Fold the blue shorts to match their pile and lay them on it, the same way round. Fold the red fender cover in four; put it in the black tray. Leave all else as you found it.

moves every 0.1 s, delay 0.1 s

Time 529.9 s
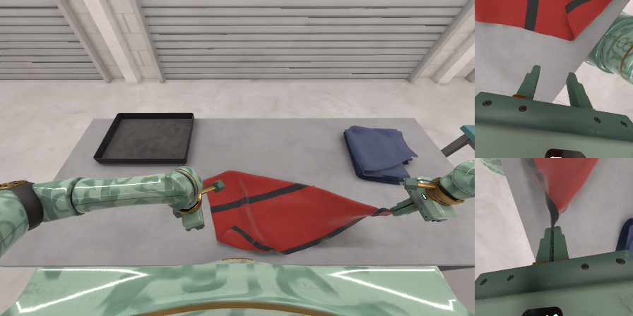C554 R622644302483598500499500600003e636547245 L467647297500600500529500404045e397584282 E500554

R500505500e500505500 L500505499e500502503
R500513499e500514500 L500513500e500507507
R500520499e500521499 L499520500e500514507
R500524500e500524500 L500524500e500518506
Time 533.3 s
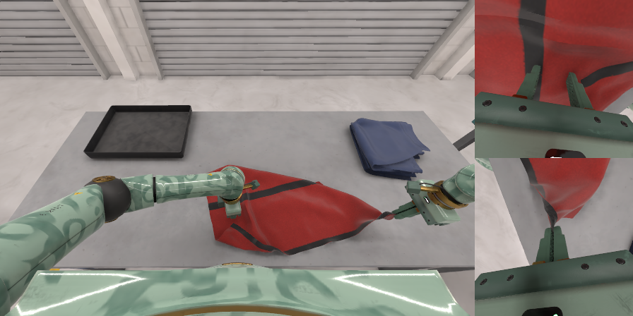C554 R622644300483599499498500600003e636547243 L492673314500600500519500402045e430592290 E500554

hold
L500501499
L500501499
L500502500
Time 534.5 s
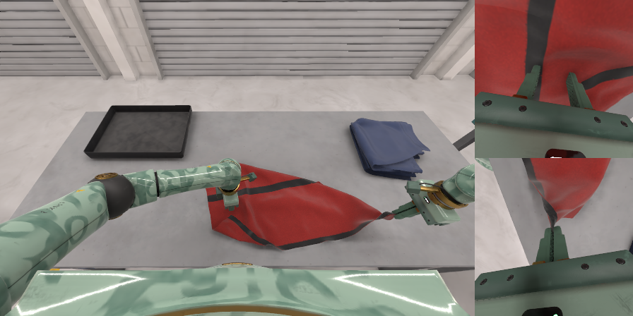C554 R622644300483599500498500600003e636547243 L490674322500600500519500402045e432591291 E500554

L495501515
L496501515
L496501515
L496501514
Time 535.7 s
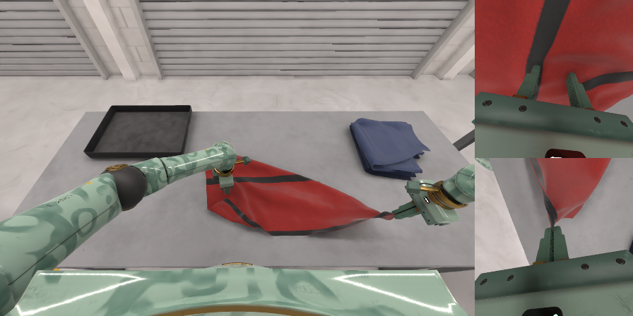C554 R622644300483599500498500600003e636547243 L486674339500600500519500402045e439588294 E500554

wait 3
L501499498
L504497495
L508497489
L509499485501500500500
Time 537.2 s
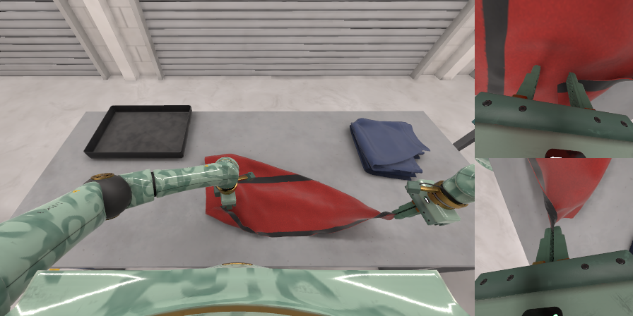C554 R622644300483598499498500600003e636547243 L488674322500600501514501401045e430591291 E500554

L494500481499503500500
L494500481499503500500
L493500481500502500500
L493500481500502500500
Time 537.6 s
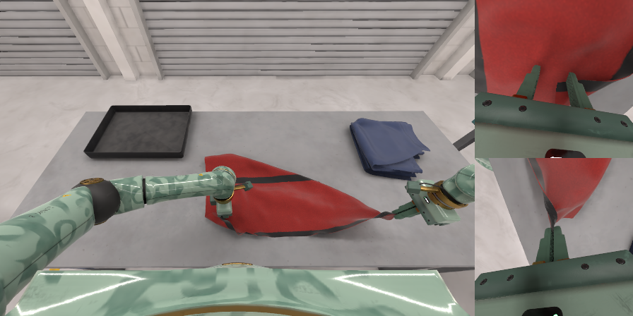C554 R622644300483599499498500600003e636547243 L486674313500600500510500401045e424592288 E500554

L492500481500502500500
L491500481500502500500
L491500482
L491499483499502500500
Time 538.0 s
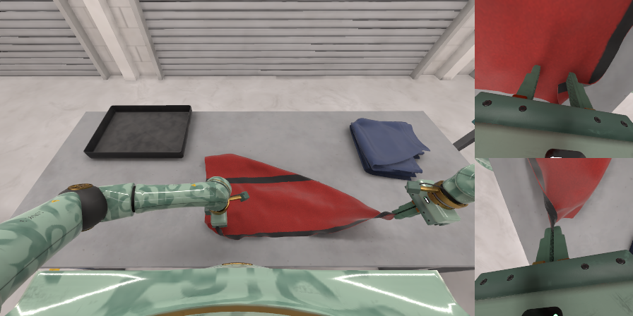C554 R622644300483598499498500600003e636547243 L482674305500600501507501400045e418593286 E500554

L492499484
L492498486500502500500
L492494490500503501500
L493490493500503501500e491493503
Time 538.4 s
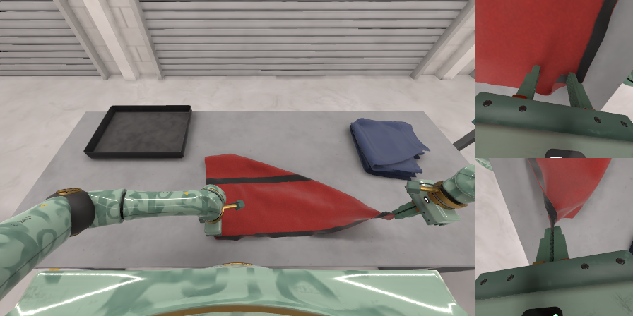C554 R622644300483599499498500600003e636547243 L479673299500600500504500400045e413593283 E500554

L495489495500502500500
L496491497
L498495498
hold
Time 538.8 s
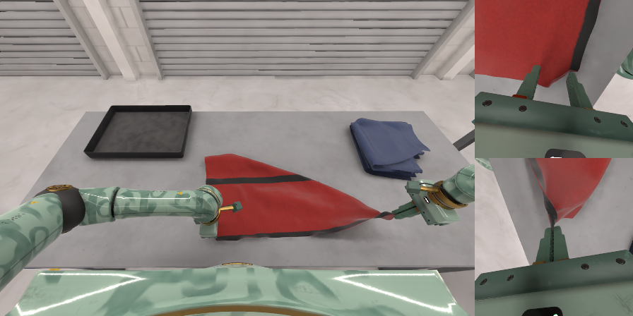C554 R622644300483599499498500600003e636547243 L477669297500600500502500400045e410591284 E500554

hold
hold
L498497497500501500500
L495495494
L493492491
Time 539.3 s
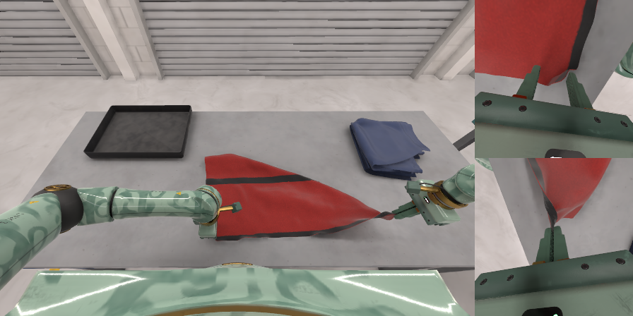C554 R622644300483599499498500600003e636547243 L476668296500600500501500400045e409591284 E500554

L493489490
L492487491
L492487493
L493487495499500500500
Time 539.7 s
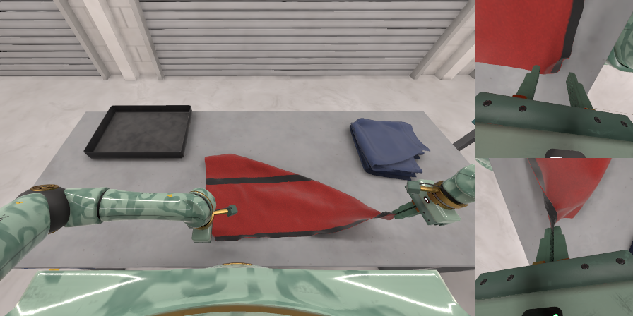C554 R622644300483599499498500600003e636547243 L473663292500600501501501400045e405589283 E500554

L494488496
L495490498
L497492498
hold
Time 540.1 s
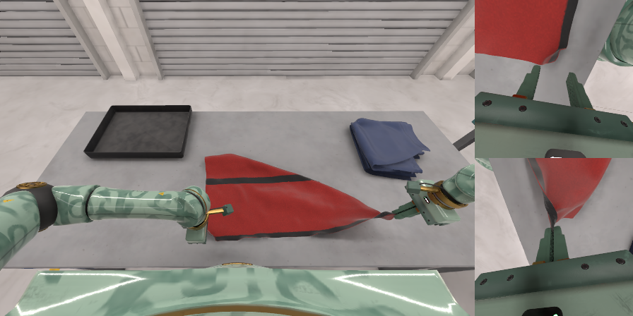C554 R622644300483599499498500600003e636547243 L471658291500600500501500400045e401586283 E500554

L500499500
hold
hold
L500500499500504500500
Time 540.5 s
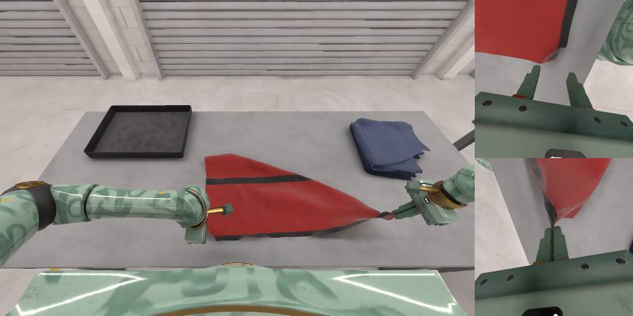C554 R622644300483599499498500600003e636547243 L470657291500600500501500400045e401586283 E500554

L501500499500508500500
L502500500500511500500
L502500500500513500500
L502500499500515500500
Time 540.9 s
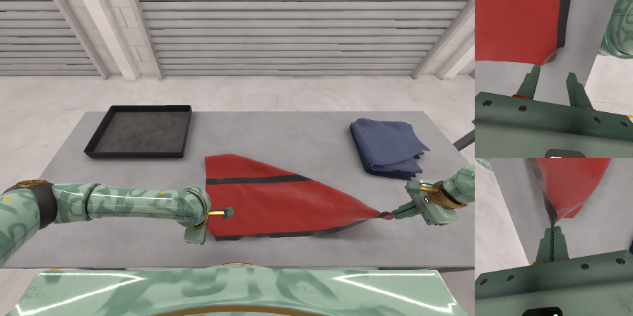C554 R622644300483599500498500600003e636547243 L471658291500600500488500401045e401586284 E500554

L502501499500515500500
L502502499500515500500
L502502500501515500500
L502502500501515500500
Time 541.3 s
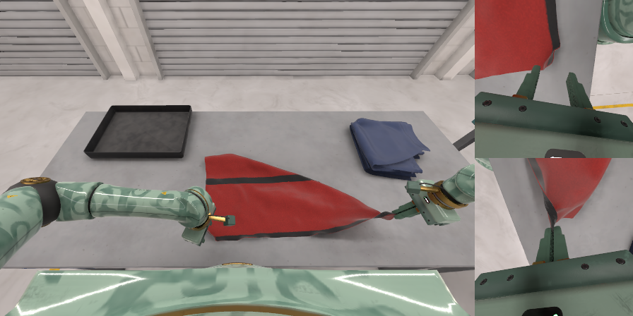C554 R622644300483599500498500600003e636547243 L472658290500600500466500406045e402585285 E500554

L502502499500515500500
L502504499500515500500
L502507499500514500500
L503515500500514500500
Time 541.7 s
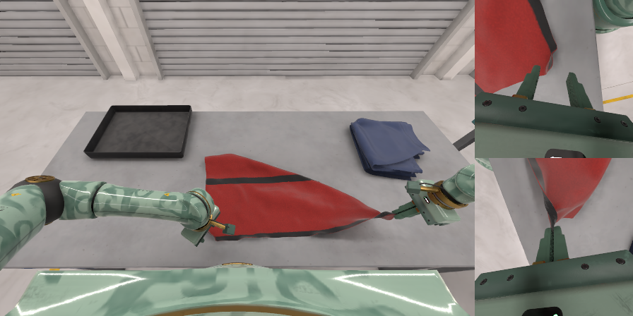C554 R622644300483599499498500600003e636547243 L473660290500600500445500416045e404585286 E500554

L503523500500513500500
L501524499500508500500
L500520500
L500515500
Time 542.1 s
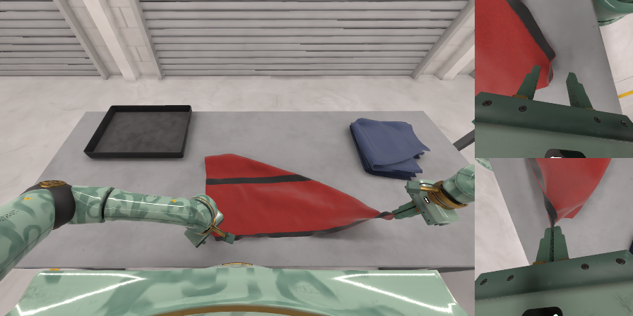C554 R622644300483599499498500600003e636547243 L474669290499600500433500426045e407588285 E500554

L500510500
L500505500
hold
hold
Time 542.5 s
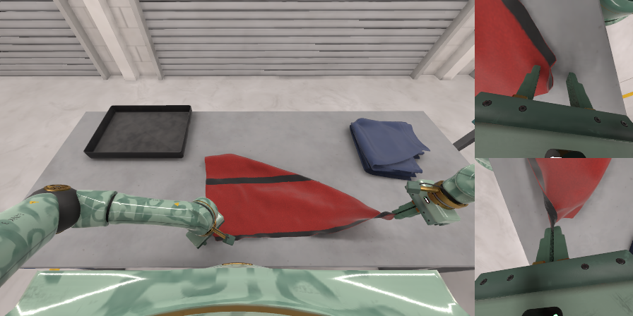C554 R622644300483599499498500600003e636547243 L474673290500600500433500426045e408590284 E500554

hold
L501501500500501500485
L502502501500501499470
L502501501
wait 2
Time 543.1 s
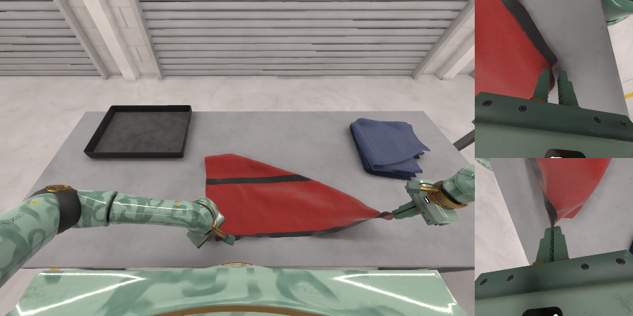C554 R622644300483599499498500600003e636547243 L474674291500600500432500426015e408591283 E500554

L500499500500500500485
hold
hold
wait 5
R499498500 L499493500500498500500
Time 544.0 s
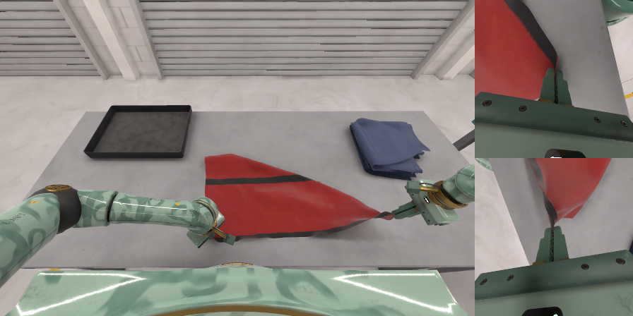C554 R622644300483599499498500600003e636547243 L474674291500600500432500426002e408590284 E500554

R498497501 L499485500500496501500
R498495502 L498477502499495501500
R497494502 L497472503499494500500
R496493503501501501500 L497471504500493498500
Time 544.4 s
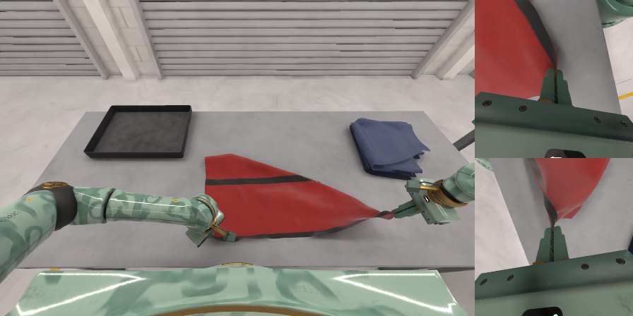C554 R622643301483599500498500600003e636547243 L474668291500600500436500423002e407588285 E500554

R496492504501501502500 L497472505501492497500
R496491505501500502500 L495473507501491495500
R496491506502500502500 L493474509500491494500
R496491507502500502500 L492474512500491494500
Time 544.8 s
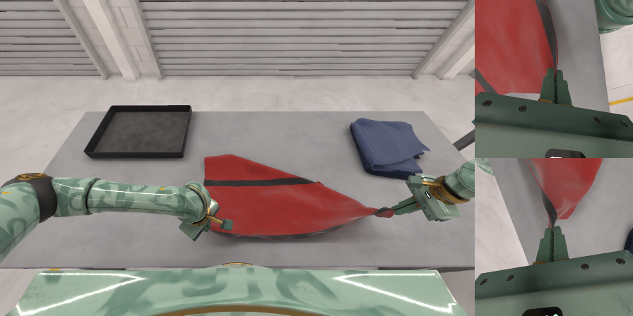C554 R620640302481598501499499600003e636545243 L473655294505600501446504416002e400583286 E500554

R496491507502500503500 L491475513501491495500
R496492507 L490477514501491495500
R496492507501500502500 L490480513501492495500
R496494506 L491485511501494496500
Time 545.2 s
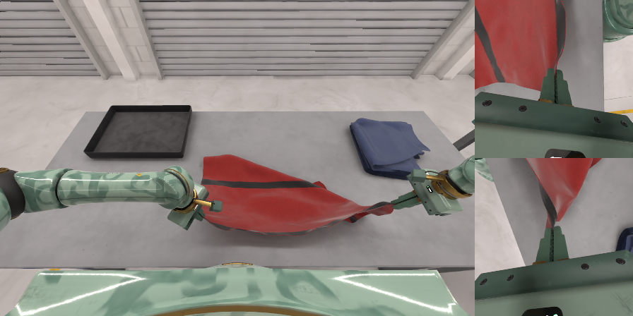C554 R618636305477597504499496600003e636545242 L469644299513599503458509410002e392576284 E500554

R498495504501500501500 L494490508500496497500
L497495505
hold
hold
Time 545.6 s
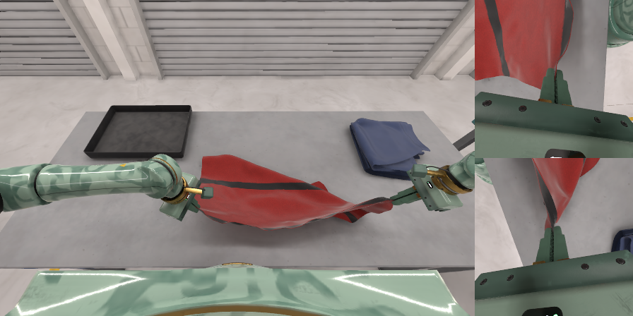C554 R617634307476597505499495600003e637545243 L466640303517598505464511407002e388573283 E500554

hold
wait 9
R499499500 L499499499
R498499500 L498499499 B500499500
R496500499 L496500500 B500497500
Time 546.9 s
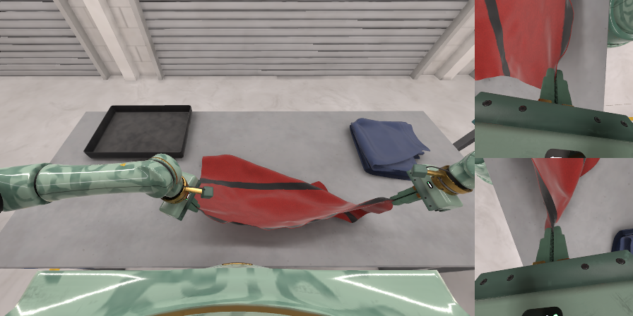C554 R617634307476597505499495600003e637545243 L466639303517598505464511407002e388573283 E500554

R495500499 L495500500 B500495500
R495500499 L495499499 B501494500
R493499499 L493499499 B501493500
R491499499 L491500499 B501491500
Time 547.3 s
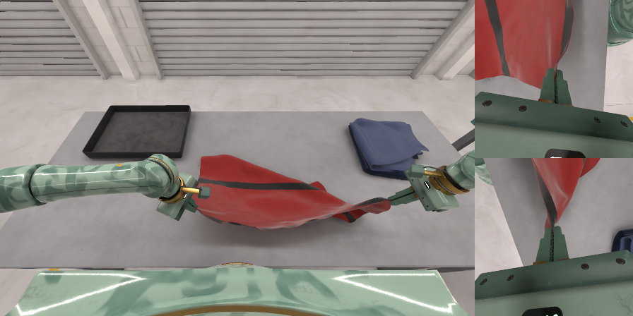C554 R615634307476597505499495600003e636545243 L464639303517598505464511407002e386572282 E500554

R490499498 L490500499 B501490501
R489500498 L489500499 B501489501
R488500498 L488500499 B501488500
R487500498 L487500498 B501487500
